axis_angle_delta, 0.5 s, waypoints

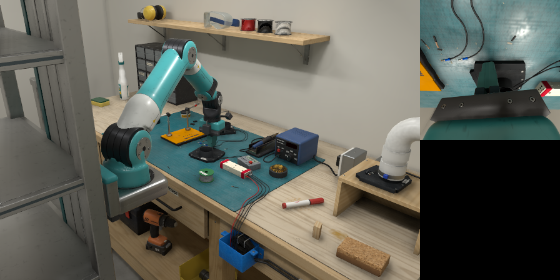R 718 81 935, 0 0 -100, 22 -97 0, 0. Camera -213 -917 1537, 62 68 -39, 73 -68 0

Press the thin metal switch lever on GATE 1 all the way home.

position: 0.0 0.0 2.5; rotation: 0.00 -1.00 -0.05 0.1; gripper: 0.0
